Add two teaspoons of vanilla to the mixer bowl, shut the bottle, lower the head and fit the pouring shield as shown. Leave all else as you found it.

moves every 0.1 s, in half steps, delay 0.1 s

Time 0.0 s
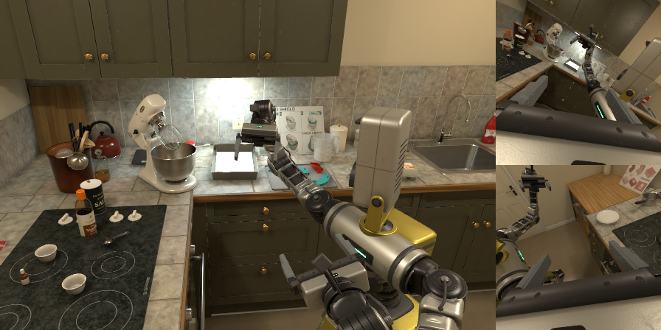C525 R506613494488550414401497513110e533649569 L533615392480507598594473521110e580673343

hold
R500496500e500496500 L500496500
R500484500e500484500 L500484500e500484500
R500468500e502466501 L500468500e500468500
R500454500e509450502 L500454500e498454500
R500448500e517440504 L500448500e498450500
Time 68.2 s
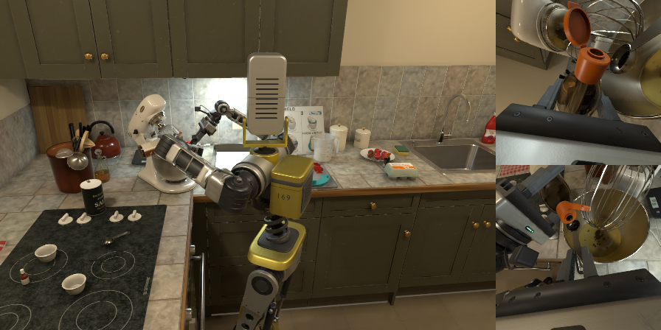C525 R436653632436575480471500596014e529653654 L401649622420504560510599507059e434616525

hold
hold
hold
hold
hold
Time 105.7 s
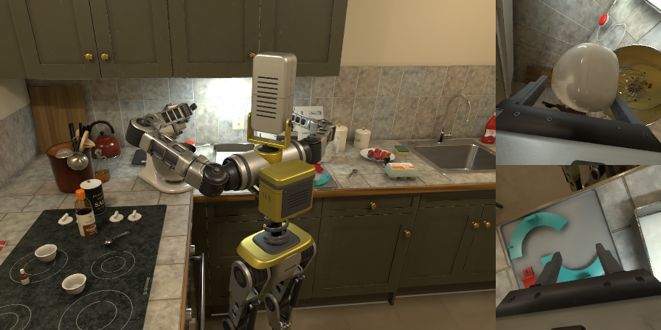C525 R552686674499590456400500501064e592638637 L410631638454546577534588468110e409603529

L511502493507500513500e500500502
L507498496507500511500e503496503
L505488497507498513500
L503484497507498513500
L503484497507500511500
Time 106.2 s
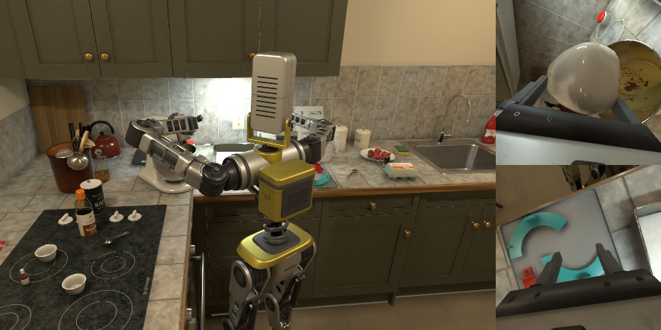C525 R552686674499590456400500501064e592638637 L415639636450538578525592471110e409605530

L505492497505500511500
L507498496502500510500
L507504496501500506500
L506506499501500504500
L502506500
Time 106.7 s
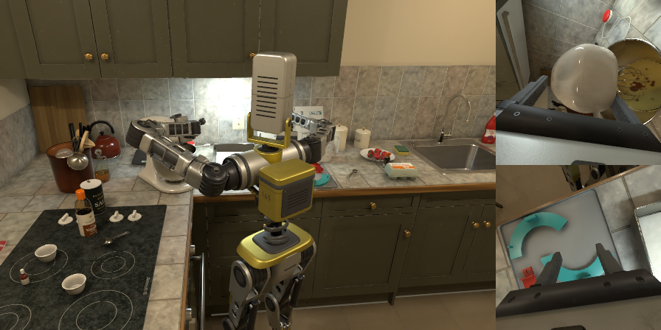C525 R552686674499590456400500501064e592638637 L416639635448532579519595475110e409606531

hold
hold
hold
hold
L503500495
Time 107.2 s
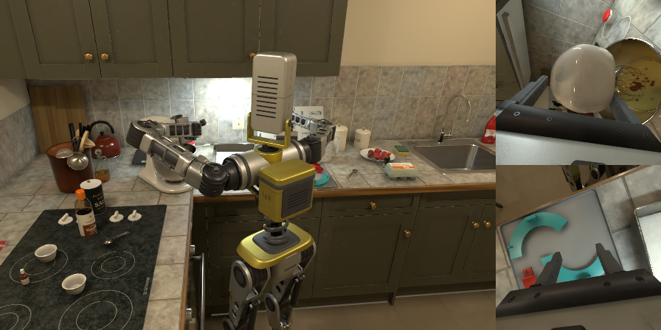C525 R552686674499590456400500501064e592638637 L416639635448531579518595474109e409606531

L509498487
L517492477
L525490467500500502500
L530486457
L533484452
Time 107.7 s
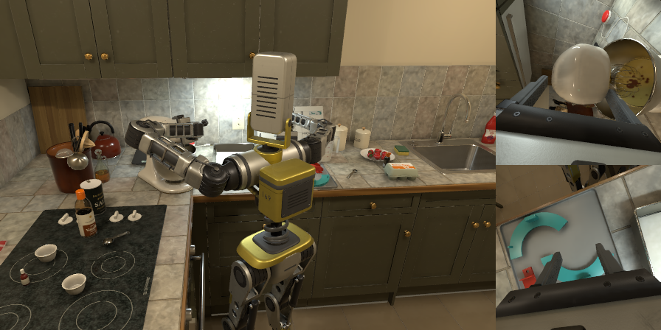C525 R552686674499590456400500501064e592638637 L419638631448531579518595475109e408605529

L526486458e503482481
L520490472
L509494485
hold
L500500500
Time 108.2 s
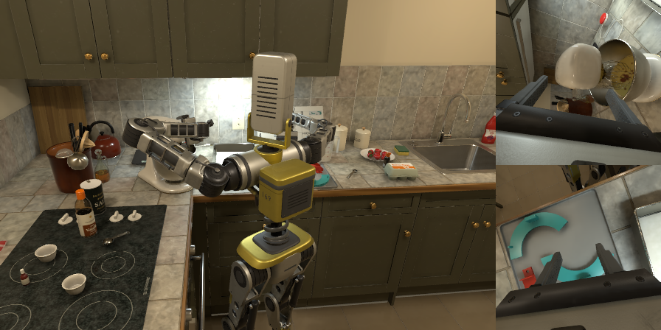C525 R552686674499590456400500501064e592638637 L426635621447531579517595475109e408602524

hold
hold
B493500499
B481500496
B468500492
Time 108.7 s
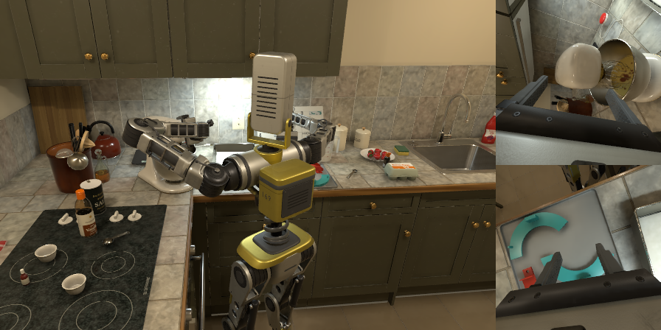C525 R552687673499590456400500501064e592638637 L426635621447531579518595474109e409602524

B457500489
B448501487
B441501486
B437501485
B437501484
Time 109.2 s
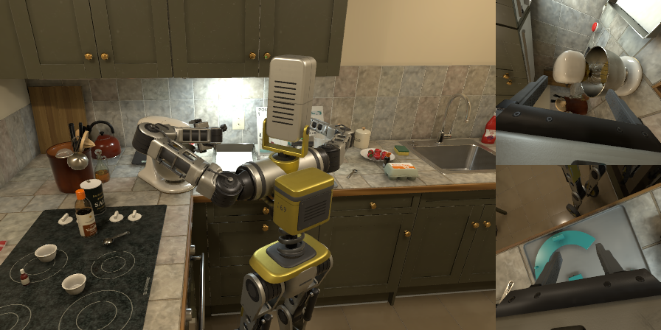C525 R572686652497590456400500505064e611638614 L444635605451531581516595474109e423602509

B440501485
B445501486
B453500488
B463500491
B475500494
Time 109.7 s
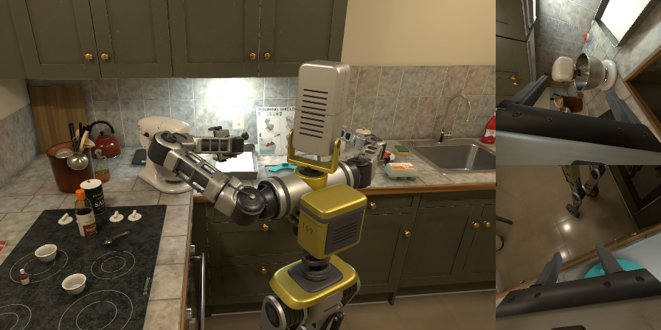C525 R597686623495590456401499511064e633638583 L466635583455531584515595473109e440602489

B488500497
B498500496
B502500488
B501500476
R504498499 L502498501 B500500465
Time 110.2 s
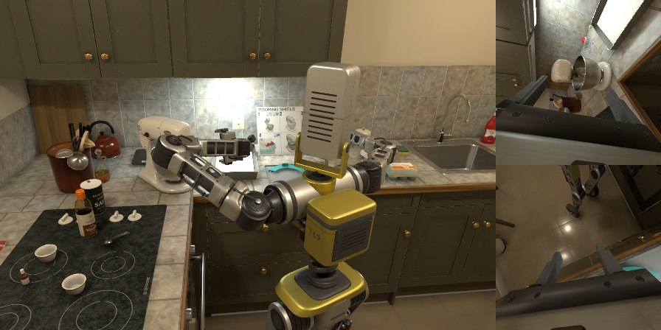C525 R604686616494590456401500513064e639638575 L472635580457531585514595473109e443602486

B499500455
R502500500 L502500501 B499500446
B499500438
B500500432
R502500500 L502500500 B500500427
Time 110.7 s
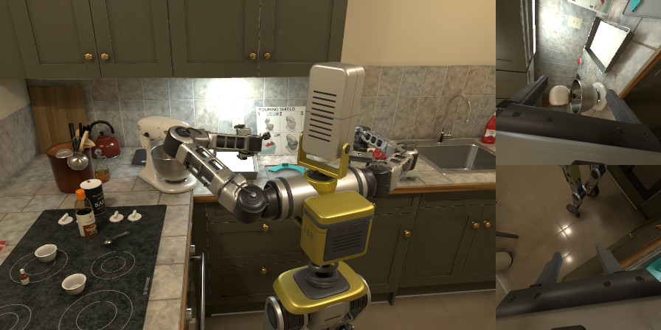C525 R633686604485590459406500534064e661638554 L496635595476531592508595470109e450602513

B500500423
B500500422
B500500422
B500500424
B500500427
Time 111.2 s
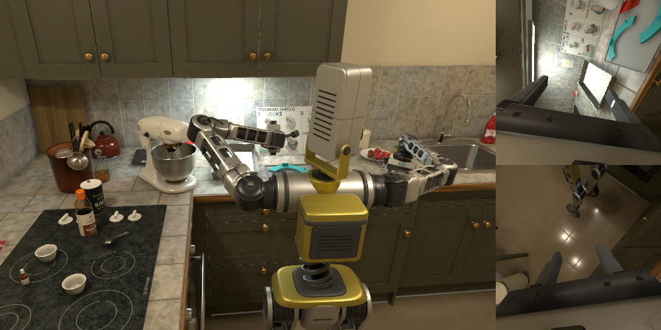C525 R664686580475590464418500557064e677638527 L530635608501531595500595469109e462602537

B500500432
B500500439
B500500447
R498500500 L498500500 B500500456
B500500466
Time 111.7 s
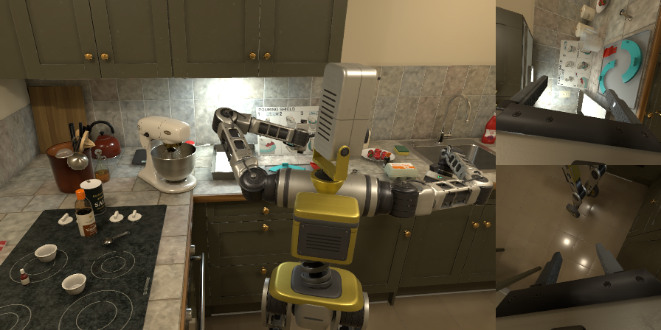C525 R688686549466590472436499576064e687638493 L566635610525531592492595470109e483602561

R499500502 L498500500 B500500477
B500500489
R499500502 L496500501
hold
hold
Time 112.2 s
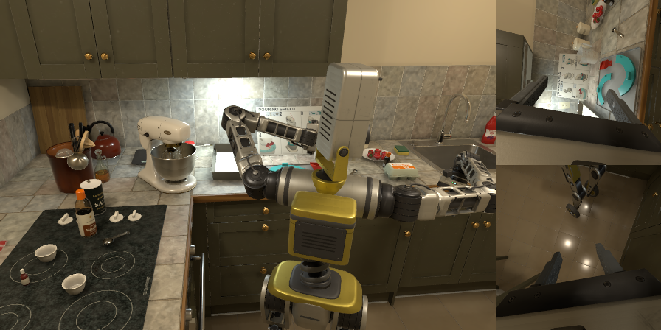C525 R692686541464590474440499580064e688638488 L574635610531531590490595471109e487602564

hold
hold
L500506502499496496500
L501514506496490491500
L504524509492484484500
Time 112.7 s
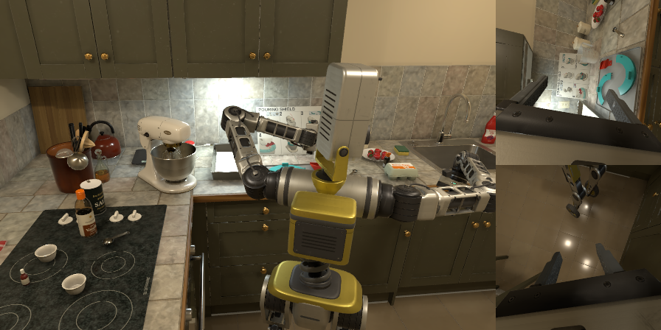C525 R692686541465590474440500580064e688638488 L574635610530531590492595470109e487602565

L505532513490480478460
L506536515490476476460
L506536515488476476469
L505536513488476476500
L505536513488476476500
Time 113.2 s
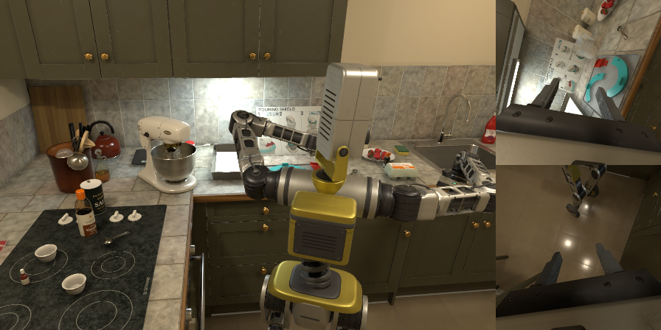C525 R692686541465590474440500580064e688638488 L575643613519535592517591462069e495608569

L505536513487476474500
L505538513489476474500
L507538513490476476500
L507536513488476476500
L507536513487476474500e527524508
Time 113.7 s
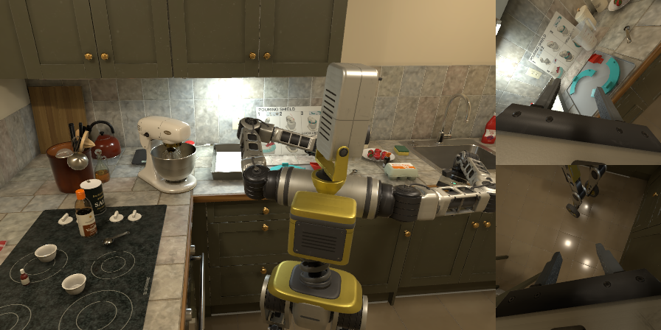C525 R692686541465590474440500580064e688638488 L577654617507542590546579460064e502616573

L505538513489476474500e522524507
L505538513490476476500
L507538513488476476500
L509536512488476476500
L509536512489478474500
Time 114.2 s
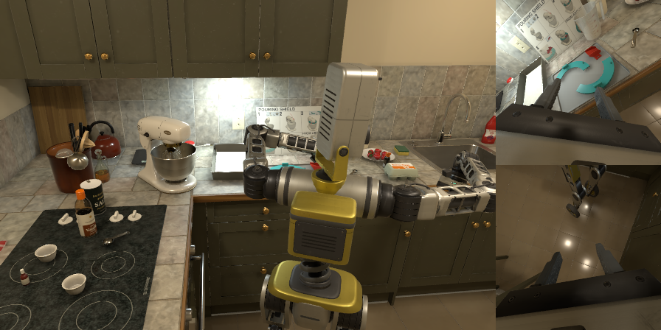C525 R692686541465590474440500580064e688638488 L578664621497552585572561465064e509624575

L507538511489478474500
L507538511488476476500
L509538512488476476500
L509536512489476474500
L507538511489476474500
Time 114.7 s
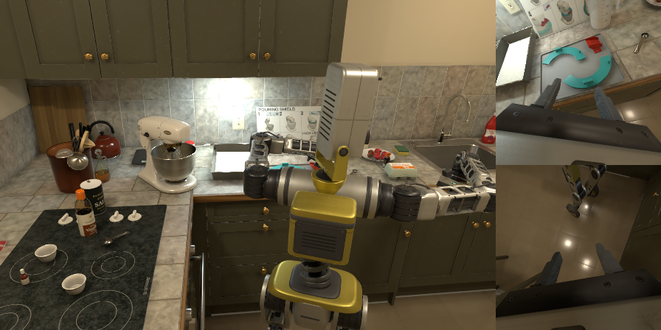C525 R692686541465590474440500580064e688638488 L581675624492564577591536480064e514633575

L509538510488476476500
L509538512488476476500
L509536512489476474500
L509536510489478474500
L509534510488478478500
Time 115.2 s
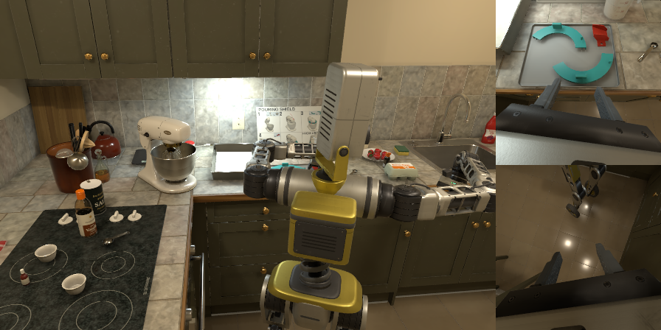C525 R692686541465590474440500580064e688638488 L583684627492573568599514497064e517640575

L508526508492482484500
L507518504495490487500
hold
L499502502500498498500
hold
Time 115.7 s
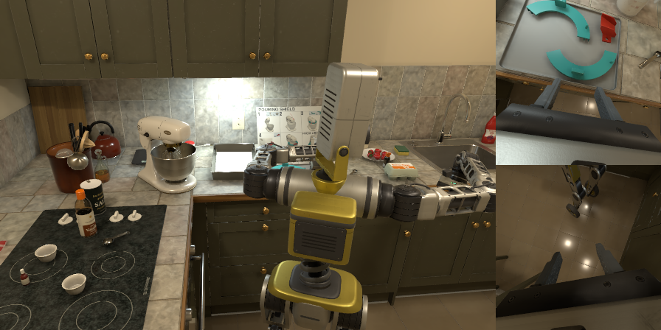C525 R692686541465590474440500580064e688638488 L585691629494579561599500510064e519644574

hold
L498512509
L497526519
L494544534500502502500
L493554545
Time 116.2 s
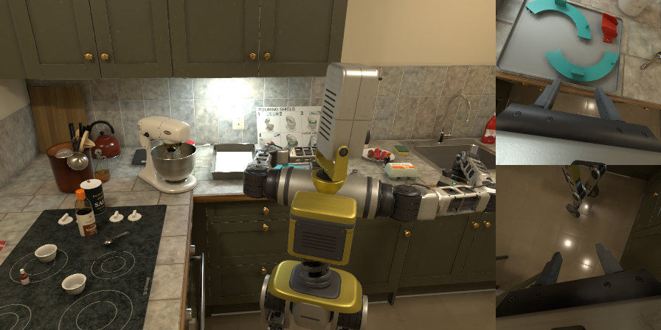C525 R692686541465590474440500580064e688638488 L585693631494579561599500511064e520645574

L493554543500502500500
L493544537
L496532526502502500500
L499522519
L499516513
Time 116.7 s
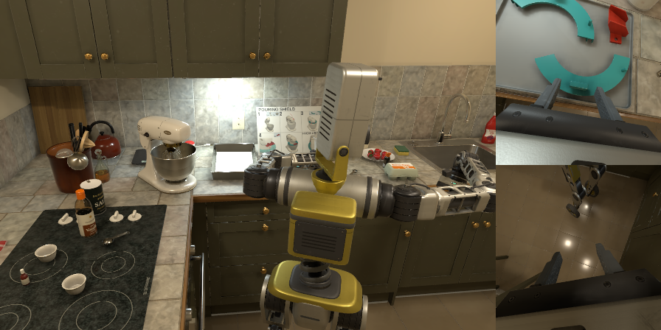C525 R692686541465590474440500580064e688638488 L583706641494579561600500509064e525651572

L500510508
hold
hold
L500500500500500500460
L498500500500500500460
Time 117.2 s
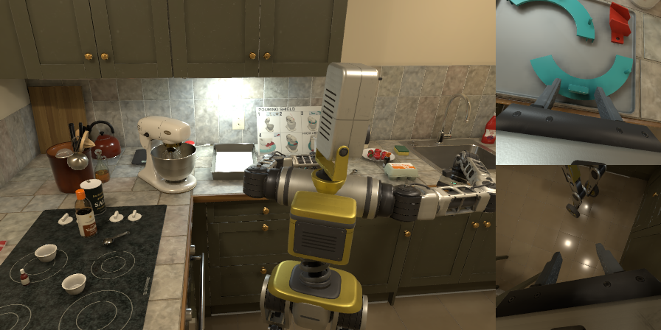C525 R692686541465590474440500580064e688638488 L583708643494578562600500509064e526652572

L500500500500500500460
L500500500500500500464
L500500500
hold
hold
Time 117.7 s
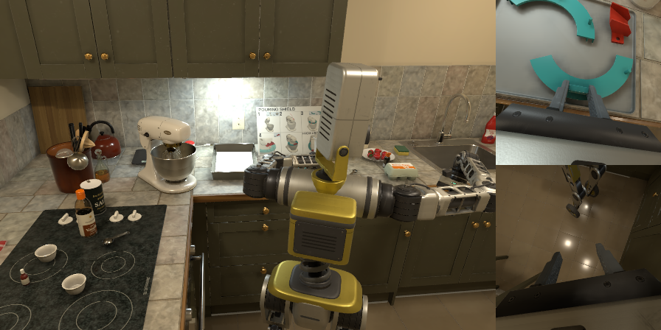C525 R692686541464590474440500580064e688638488 L583708643494578562600500509035e526652572

L500492500
L500480500
L500454500
L501434498
L504424484498504500500
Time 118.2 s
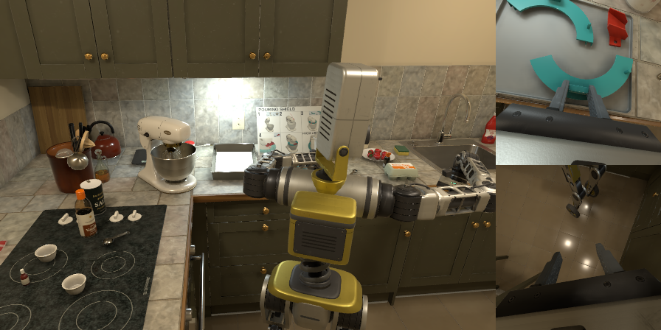C525 R692686541464590474440500580064e688638488 L583703643494578562600500509035e525649572

L507424469500508500500
L514440443500516500500
L522458416500524500500
L526470400500528500500
L527472396498530500500e470482504
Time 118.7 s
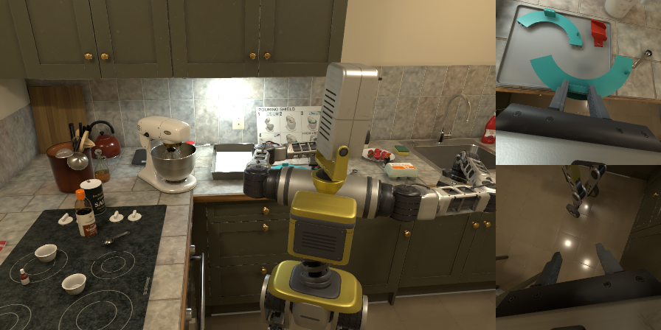C525 R692686541464590474440500580064e688638488 L586686631502578562600500497035e516642575

L528474394498530500500
L528474394500530500500
L528474394500530500500
L528474394498530500500
L528474394498530500500
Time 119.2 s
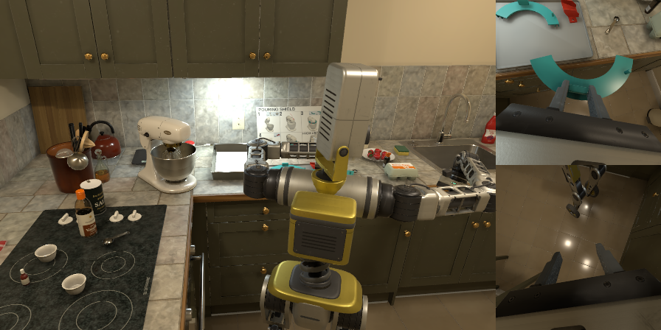C525 R692686541464590474440500580064e688638488 L593678602519578559595500469035e511638576

L527474398500530500500
L520480418500524500500
L515488445498516500500
L508494473
hold
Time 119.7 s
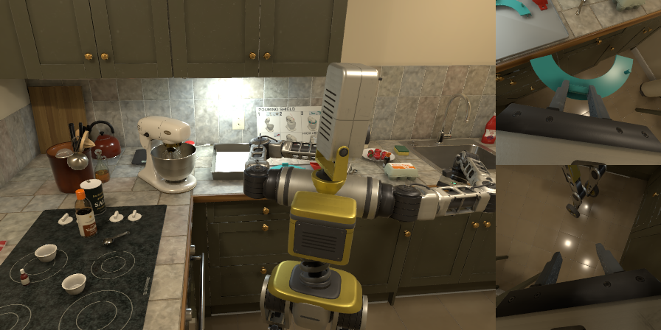C525 R692686541464590474440500580064e688638488 L598672579532579553585501448035e514636576

L502500500
hold
B500500501
B503500505
B507500513
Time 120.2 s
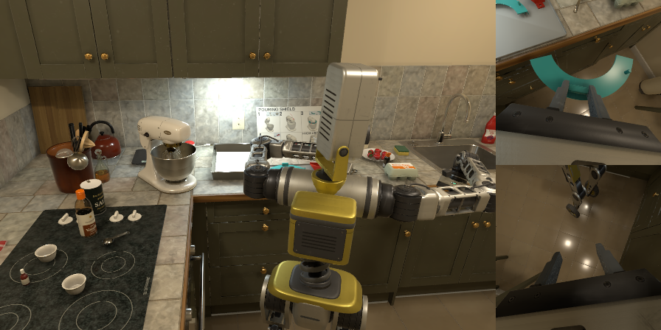C525 R692686542465590474440500580064e688638488 L599672578532579553585500447035e514636575

B513500523
L499502502 B518501533
R499500504 B523501542
B527501549
R499500502 L499500502 B531501557
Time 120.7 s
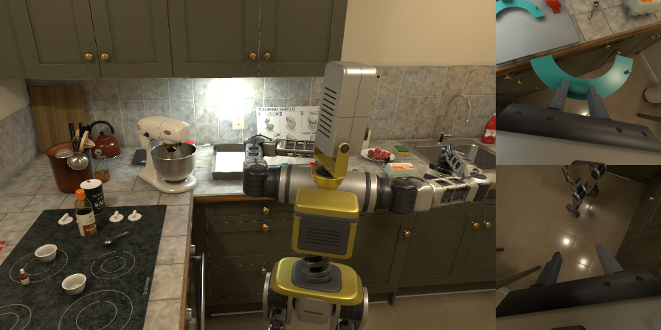C525 R685686566468590470431499572064e687638516 L588672591526579556591500458035e503636579

B535502563
B538503569
L498500500 B540503574
R498500500 B542503577
R498500500 B543503579
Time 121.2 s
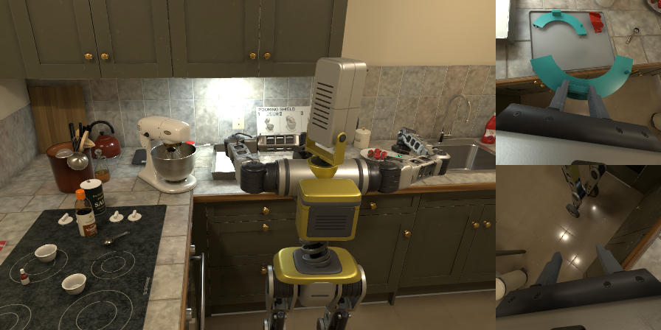C525 R664686610475590463416500555064e678638558 L564672612512579560598500479035e485636581

B544503580
B543503581
B543503579
B542503576
B540503573
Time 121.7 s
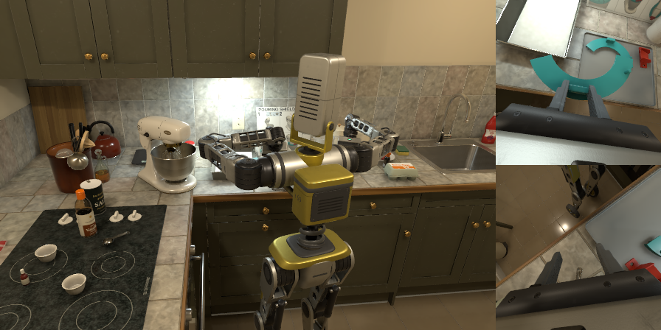C525 R622686659488590457404500527064e651638613 L525672631494579561600500510035e459636578

B537503569
B534502563
B530502556
R502500500 B526501548
B522501540
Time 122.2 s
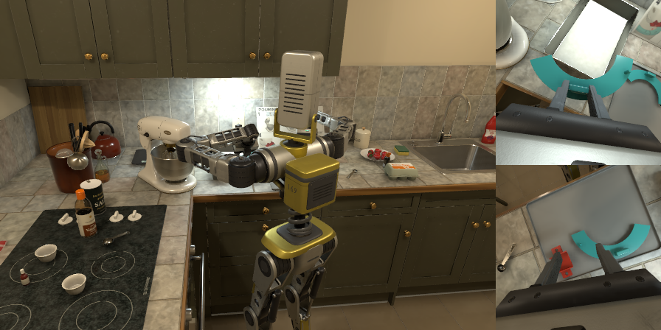C525 R576686688499590456400500502064e616638651 L490672637479579558594500534035e440636569

B517500532
R504500499 B512500523
L502498500 B507500513
L504498501
R502500500
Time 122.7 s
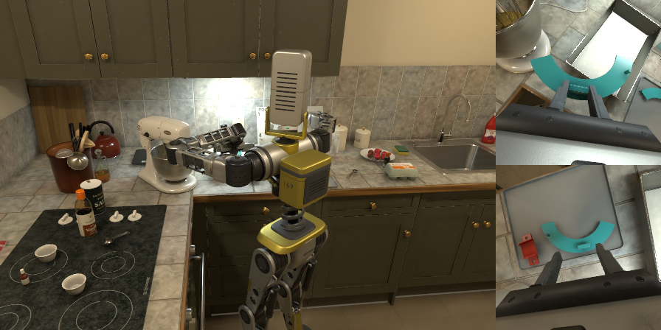C525 R555686697504590456400500492064e598638665 L474672637473579555590500544035e432636564

hold
hold
hold
L493490489500502500500
L485480475500506500500
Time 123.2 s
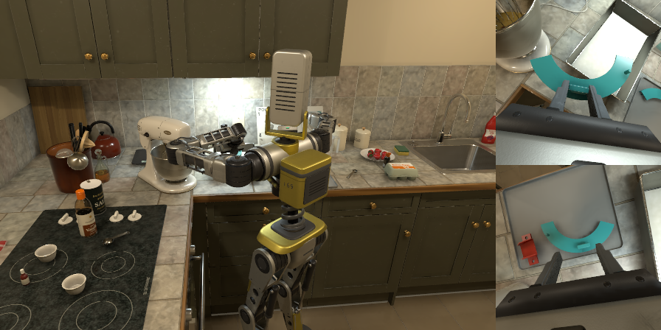C525 R555686697503590456400500492064e599638664 L475672637473579555590500544035e432636564

L475466457500510500500
L465456443500512500500
L459450436500516500500
L454450435500518500500
L451452438500518500500
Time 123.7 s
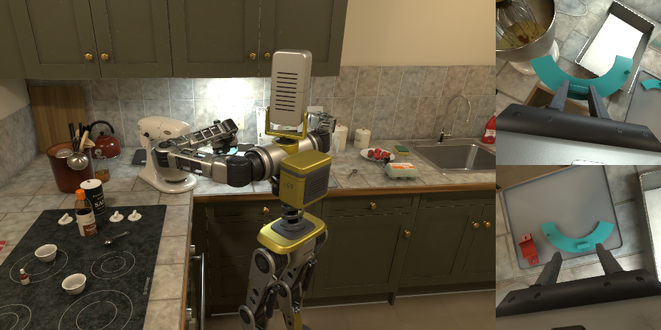C525 R555686697503590456400500492064e599638664 L467663625478579558594500535035e424632549

L447454439500518500500
L442458443500520500500
L437462446500522500500
L431466449500522500500
L428470454500522500500
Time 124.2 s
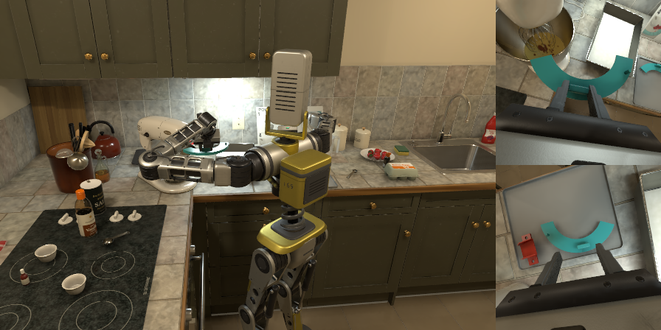C525 R555686697503590456400500492064e599638664 L452651609489578561599500517035e418631520

L424478460500524500500
L419484465500526500500
L415492474500528500500
Re500502500 L413498481500528500500e508502473
L411506490500528502500
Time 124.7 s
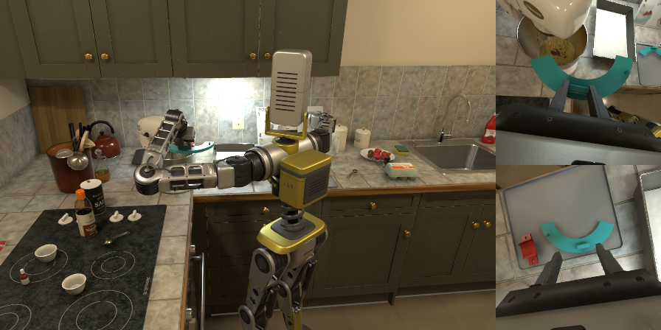C525 R555686697503590456400500492064e599638664 L431645599505578562600500493035e420634500

L410512496500526502500
L412520504500526502500
L414524510500526502500
L415528514500526502500
L418532519500524502500
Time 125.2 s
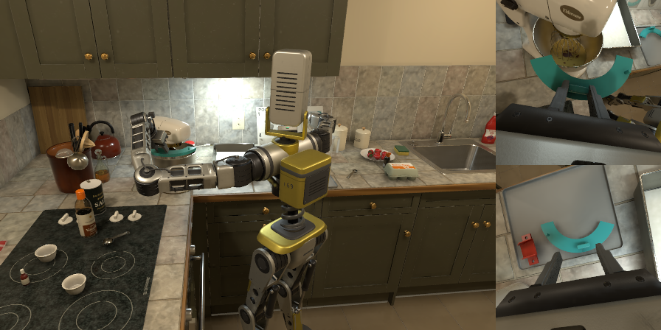C525 R555686697503590456400500492064e599639664 L407649598520578559595500468035e419635505

L428532525500520502500
L444532531499518502500
L475528538499512502500
L501524543
L511516536
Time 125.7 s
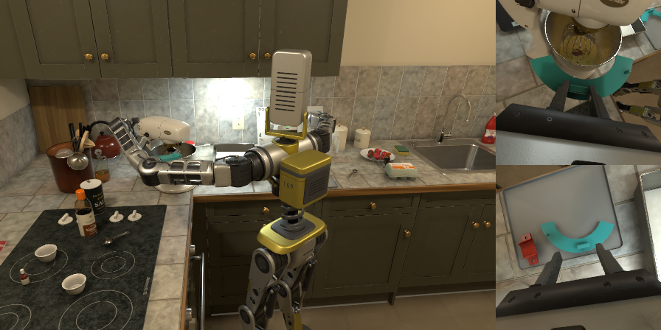C525 R555686697503590456400500492064e599639664 L391657606531578554587500451035e418636523

L513508526500500500500
L507504513
hold
hold
hold
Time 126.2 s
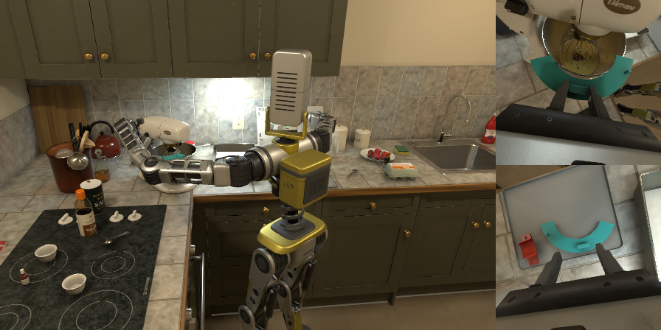C525 R555686697503590456400500492064e599639664 L393660612530578554587500451035e418637527

L504500509
L511500518
L515500527
L519498532
L520500536
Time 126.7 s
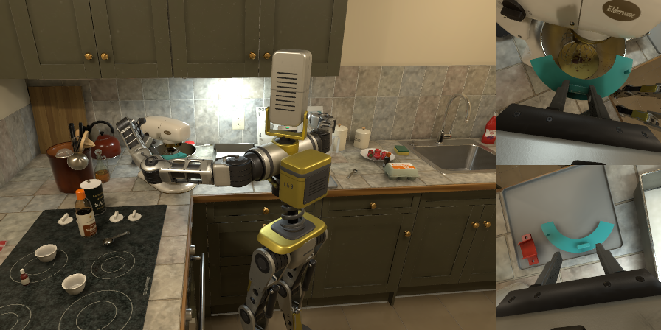C525 R555686697503590456400500492064e598639664 L395660615530578554587500451035e418637529

L519502532500502500500
L514504523
L507504513502500500500
L503508505
L500512502
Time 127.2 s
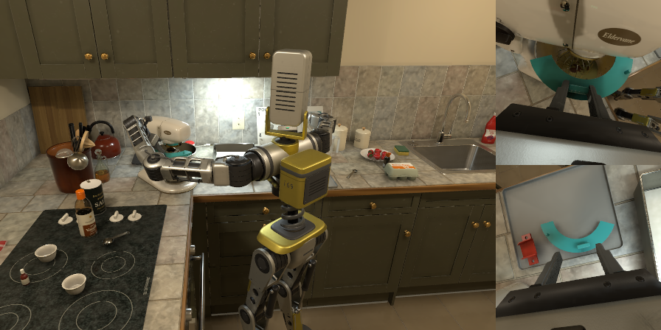C525 R555686697503590456400500492064e598639664 L399661622531578554587500450035e419637534

L500514500
L500512500
L500510500
L500508500
hold
